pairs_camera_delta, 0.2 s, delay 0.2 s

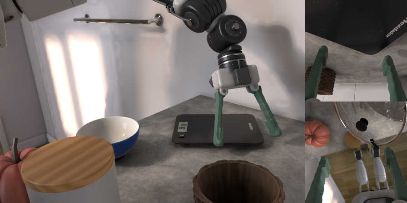R -448 -38 384, 8 93 35, -83 26 -49, 124. L 217 80 647, 15 98 -15, 98 -13 13, 124. Camera 359, -8 -93 -36

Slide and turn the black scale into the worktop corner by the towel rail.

R: position x=+0 y=+0 z=+0 | L: position x=-7 y=+14 z=+19 rotation rx=-0.1 ry=+0.0 rz=+0.0
